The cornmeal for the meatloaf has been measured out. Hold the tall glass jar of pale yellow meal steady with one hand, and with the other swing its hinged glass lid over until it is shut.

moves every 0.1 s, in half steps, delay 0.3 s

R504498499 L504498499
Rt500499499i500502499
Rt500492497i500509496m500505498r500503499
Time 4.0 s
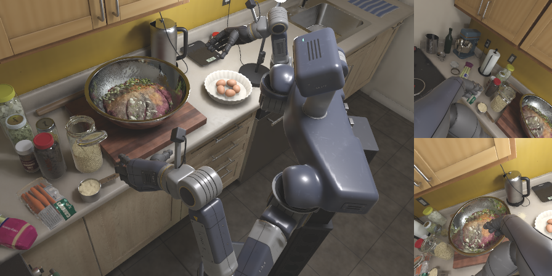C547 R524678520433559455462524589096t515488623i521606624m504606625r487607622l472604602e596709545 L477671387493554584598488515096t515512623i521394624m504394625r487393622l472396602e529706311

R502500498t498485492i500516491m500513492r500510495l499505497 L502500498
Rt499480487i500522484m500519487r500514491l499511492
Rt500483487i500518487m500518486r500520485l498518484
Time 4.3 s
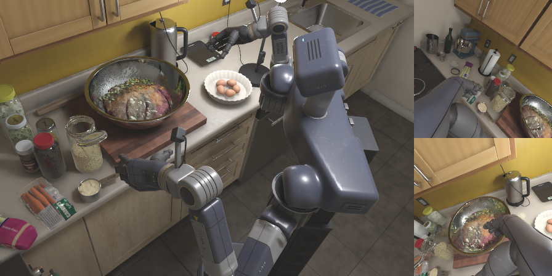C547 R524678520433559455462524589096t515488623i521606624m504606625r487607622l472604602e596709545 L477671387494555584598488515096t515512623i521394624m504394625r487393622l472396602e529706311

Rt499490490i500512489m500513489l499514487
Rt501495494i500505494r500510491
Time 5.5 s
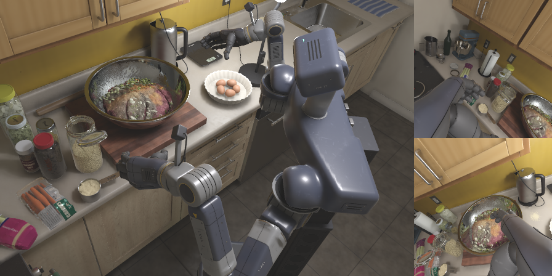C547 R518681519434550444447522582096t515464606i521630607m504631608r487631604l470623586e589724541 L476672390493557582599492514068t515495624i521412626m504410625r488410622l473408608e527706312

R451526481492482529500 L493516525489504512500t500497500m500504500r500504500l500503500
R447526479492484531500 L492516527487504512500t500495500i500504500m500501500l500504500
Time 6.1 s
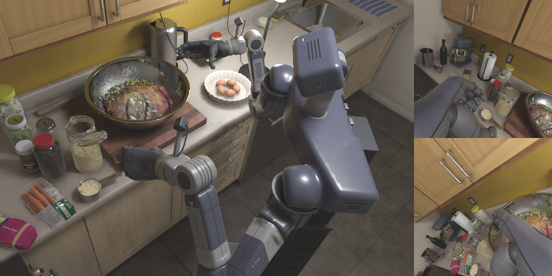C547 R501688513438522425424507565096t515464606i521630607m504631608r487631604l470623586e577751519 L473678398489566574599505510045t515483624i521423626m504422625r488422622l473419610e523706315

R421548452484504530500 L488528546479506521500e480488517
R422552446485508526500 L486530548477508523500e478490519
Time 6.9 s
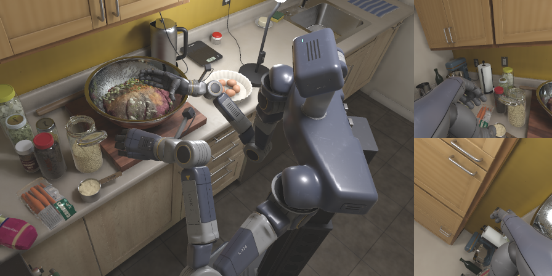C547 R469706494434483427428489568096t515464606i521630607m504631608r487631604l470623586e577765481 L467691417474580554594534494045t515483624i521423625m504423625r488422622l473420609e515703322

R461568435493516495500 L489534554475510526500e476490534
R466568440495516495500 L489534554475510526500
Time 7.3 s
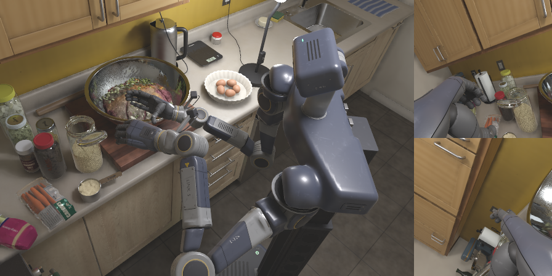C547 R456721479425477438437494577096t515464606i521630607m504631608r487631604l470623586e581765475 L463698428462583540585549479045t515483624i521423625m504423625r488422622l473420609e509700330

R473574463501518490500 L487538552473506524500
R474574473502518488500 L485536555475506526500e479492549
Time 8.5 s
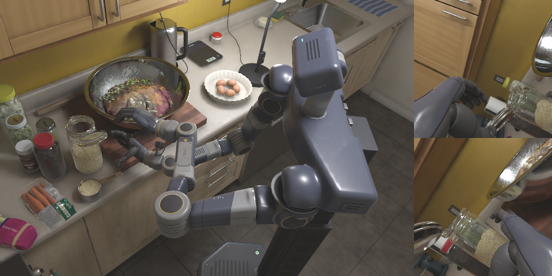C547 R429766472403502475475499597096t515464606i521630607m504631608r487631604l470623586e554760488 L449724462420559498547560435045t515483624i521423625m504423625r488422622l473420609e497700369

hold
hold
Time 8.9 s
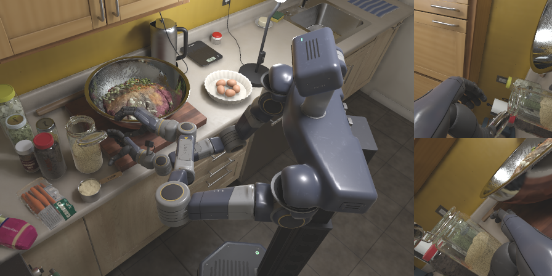C547 R425768475402507480480500598096t515464606i521630607m504631608r487631604l470623586e551759488 L448727465416554493544560433045t515483624i521423625m504423625r488422622l473420609e497701373

hold
hold
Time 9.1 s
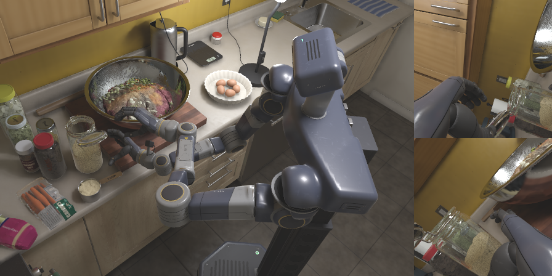C547 R425768475402507480480500598096t515464606i521630607m504631608r487631604l470623586e551759488 L448727465416554494544560433045t515483624i521423625m504423625r488422622l473420609e497701373

R504496497 L504498497
hold
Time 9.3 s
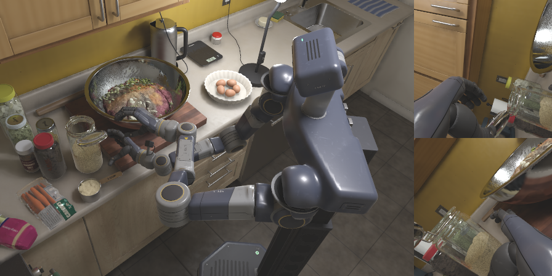C547 R425768475402507480480500598096t515464606i521630607m504631608r487631604l470623586e551759488 L448727465416554494544560433045t515483624i521423625m504423625r488422622l473420609e497701373

hold
hold
R485504508t500504505i500495505m500494505r500495505l502495506
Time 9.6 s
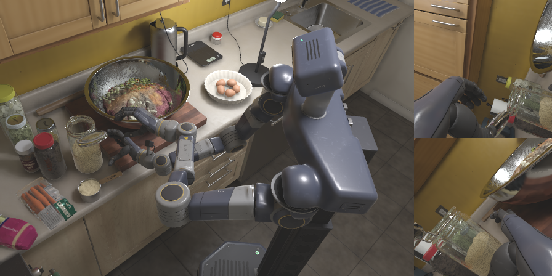C547 R425768475402507480480500598096t515464606i521630607m504631608r487631604l470623586e551759488 L448727465416554494544560433045t515483624i521423625m504423625r488422622l473420609e497701373

R464508515t500510509i500490509r500490509
R446510520500498500500t500508507i500493507r500493506l502495505e439470510
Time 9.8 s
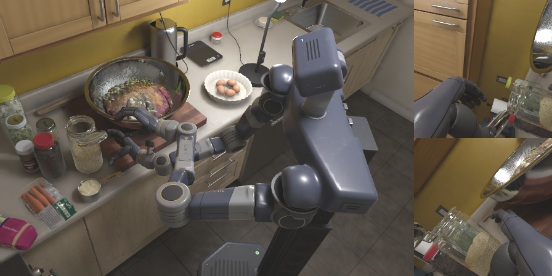C547 R425768475402507480480500598096t515464606i521630607m504631608r487631604l470623586e551759488 L448727465416554494544560433045t515483624i521423625m504423625r488422622l473420609e497701372

R434512519t500503502i500494504m500495504r500495504
R435508515500498500500t500501500m500495504
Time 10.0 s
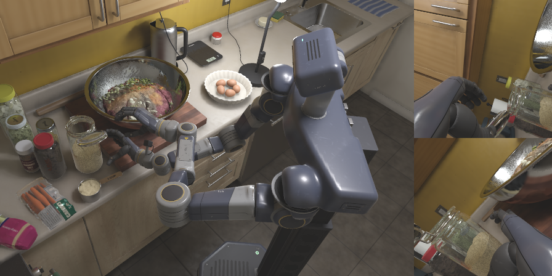C547 R423769476402507480480500598096t515465609i521628609m504628611r487628606l471620589e549759488 L448727465416554494544560433045t515483624i521423625m504423625r488422622l473420609e497701372

R446504505i500498501r500498501
R458500502t500502501r500499501
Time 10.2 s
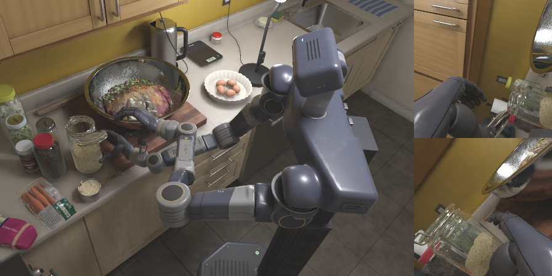C547 R416770479402507480479500598096t515472614i521622614m504625613r487623611l472616593e543756489 L448727465416554494544560433045t515483624i521423625m504423625r488422622l473420609e497701372

R469498498t500501500m500499500
R484496498t500508504i500495502m500496501
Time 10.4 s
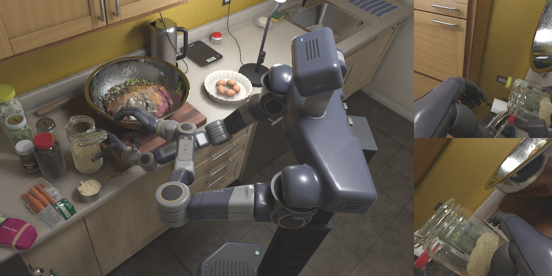C547 R409771480402506479479500598096t515471613i521620615m504622616r487622612l472615594e535751489 L448727465416554494544560433045t515483624i521423625m504423625r488422622l473420609e497701372

Rt500501501i500499501m500499500
Rt500502502i500498501m500499501r500498502l499500501
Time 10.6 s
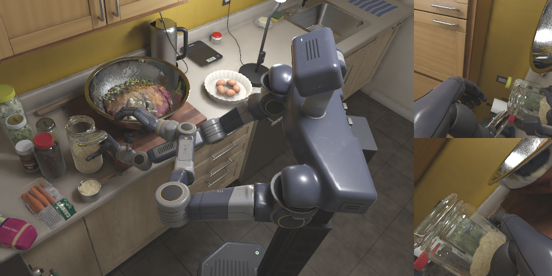C547 R404772480403506479479500598096t515472614i521620615m504620617r487621613l472615594e530748487 L448727465416554494544560433045t515483624i521423625m504423625r488422622l473420609e497701372

R504498499r500494504
Rt500502501i500498501r500500499l499502498
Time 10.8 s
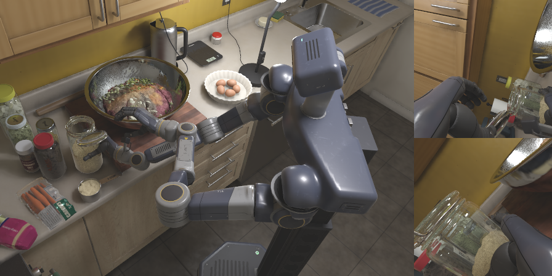C547 R402771480403506479479500598096t515475615i521617616m504618617r488621613l472615594e527746485 L448727465416554494544560433045t515483624i521423625m504423625r488422622l473420609e497701372

Rt500498499i500503499m500502499r500502498 L502498498
hold
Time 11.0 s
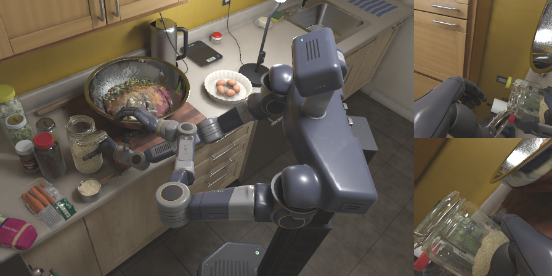C547 R402771480402507479479500598096t515475616i521618617m504619617r488620614l472615594e527746485 L448727465416554494544560433045t515483624i521423625m504423625r488422622l473420609e497701372

R506496497
hold
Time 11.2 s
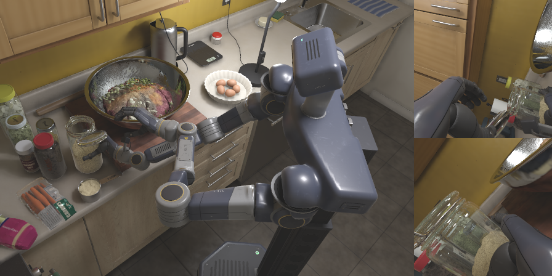C547 R402772480402507479479500598096t515476616i521617617m504619617r487619614l471616593e527746485 L448727465416554494544560433045t515483624i521423625m504423625r488422622l473420609e497701372

hold
Rt500501500i500498501m500499501r500499501 L502500498
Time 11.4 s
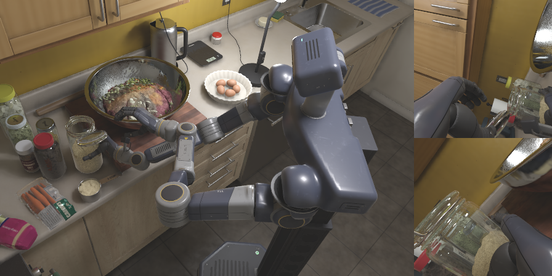C547 R402771480403507479479500598096t515474615i521620616m504620617r487621613l471617592e527746485 L448727465416554494544560433045t515483624i521423625m504423625r488422622l473420609e497701372

Rt500505503i500493505m500495504r500495503l501496503 L494504497
R502498502i500493504 L483510496500498500500
Ri500495503m500494504r500495503l500497503 L473516496
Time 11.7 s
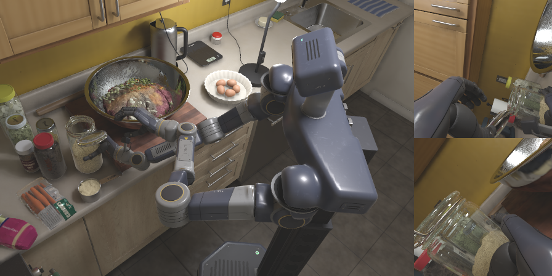C547 R403771480403507479479500598096t515474615i521620616m504621616r487621613l471617592e528746485 L448727465416554494544560433045t515483624i521423625m504423625r488422622l473420609e497701372

R504496497500498500500i500500499m500494503r500496503l500496504 L467520494500498500500
Rt500501500i500501499m500494503 L462520491
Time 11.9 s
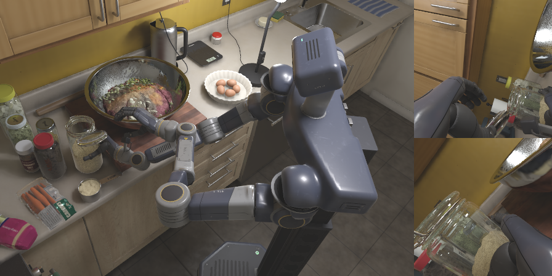C547 R403771480403507479479500598096t515475616i521618617m504619618r488620614l471616593e527746485 L447727465416554494544560433045t515483624i521423625m504423625r488422622l473420609e497701372

R502498498t500502501m500495503r500496503l500495503 L464518491500498502500e501506506
Rt500503502m500495503r500495503l500495504 L469514492e501502504
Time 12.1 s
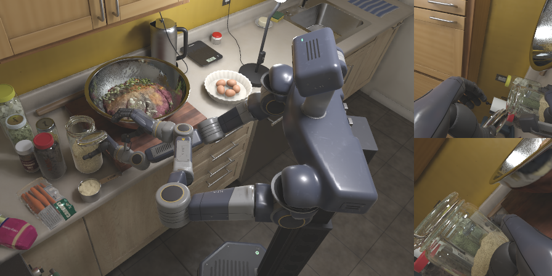C547 R403771481402507479479500598096t515478618i521615619m504616620r488616616l472614595e528746485 L444729465416554493545560433045t515483624i521423625m504423625r488422622l473420609e498702373

Rt500503502m500501500r500495503 L473510496e501502504
Rt500505503m500501499r500495502l500502499 L479508495
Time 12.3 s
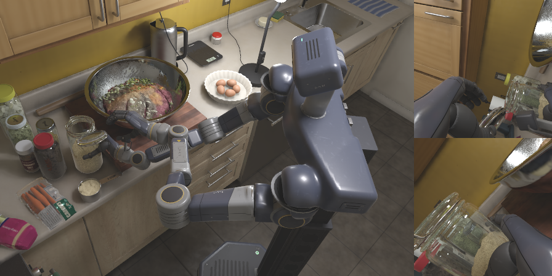C547 R403771481403507478478500598096t515479618i521616618m504612622r488614618l472611597e528746486 L440731464417555492545559433045t515483624i521423625m504423625r488422622l473420609e498703372

Rt500506503r500499500 L483506494
Rt500504502m500498500r500499500l500498501 L483504492
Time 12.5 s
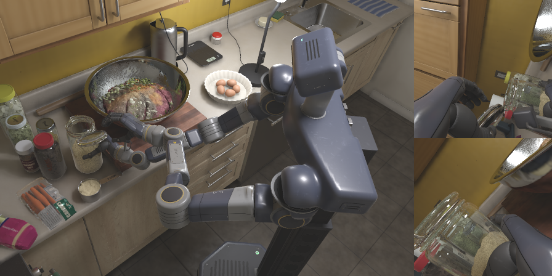C547 R403771481403507478478500598096t515480619i521616618m504611624r488611619l472608599e528746486 L436733463416554491545560434045t515483624i521423625m504423625r488422622l473420609e498703373

Rt501510502i500495502m500495501l500495503 L485504494
Rt501520504i500491504m500492502r500496501 L491502495
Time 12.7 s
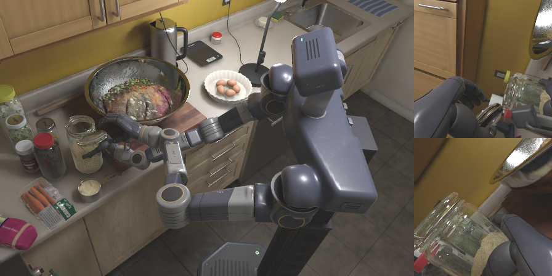C547 R403771481403507478478500598096t515483621i521616618m504611623r488609620l472609599e528746486 L432735463416554491545560434045t515483624i521423625m504423625r488422622l473420609e498704373

Rt501526504i500487504m500490502r500495502l500499500
Rt500522503m500490502r500494502
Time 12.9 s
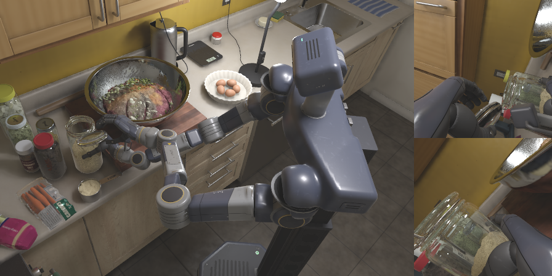C547 R403771480403507478478500598096t514483621i521616618m504612623r488611620l472610598e528746486 L431735463416554491545560434045t515483624i521423625m504423625r488422622l473420609e498704373

Rt499520503m500490502
Ri500492503r500493502l500500501
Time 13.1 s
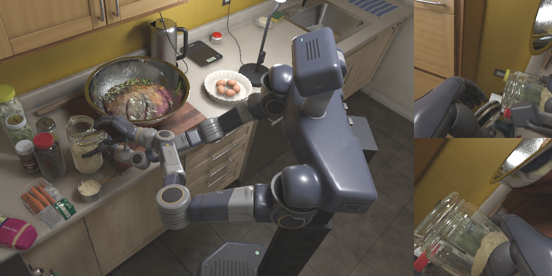C547 R403771481403507478478500598096t515489622i521613620m504610623r488610620l472607600e528746486 L429736462416554492545560434045t515483624i521423625m504423625r488422622l473420609e498704373

Rl500499501
L502496500498498498500t500495500i500505500m500504500r500505500l500504500
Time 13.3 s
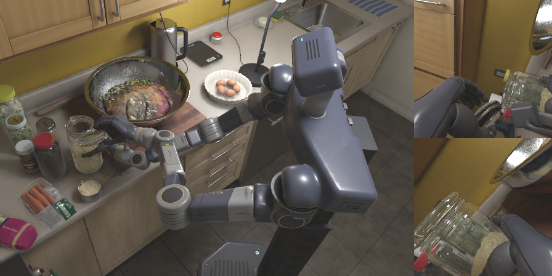C547 R403771481403507478478500598096t515490622i521611620m504610624r487610620l472607600e528746486 L429736462416554492545560434045t515483624i521423625m504423625r488422622l473420609e498704373

L501492504490498499500
L499486506480498501500t500495500i500505500m500504500r500505500l500504500
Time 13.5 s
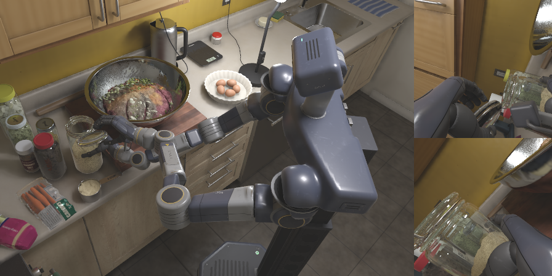C547 R403771481403507478478500598096t515489622i521611620m504609624r487609620l472608600e528746486 L429736462416554491545560434045t515483624i521423625m504423625r488422622l473420609e498704373

L495482509474498500500t500496500i500505500m500504500r500505500l500504500
L494480513468498500500t499501500m500504500r500504500l500504500e499464535
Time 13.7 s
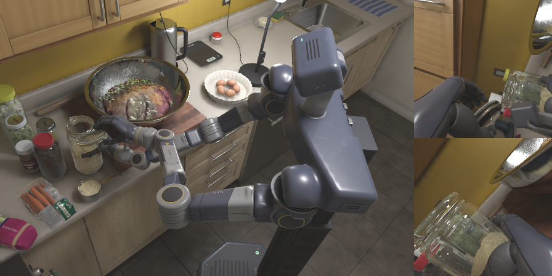C547 R403771480403507478478500598096t515489622i521611620m504609624r487609621l472607600e528746486 L429735462417554490546558433041t515481624i521425625m504425625r488424622l473422609e498704373

L492482513464500501500t499499500i500501500m500499500r500505500l500506500e499462540
L490484516464500501500t500495499i500501499m500499500
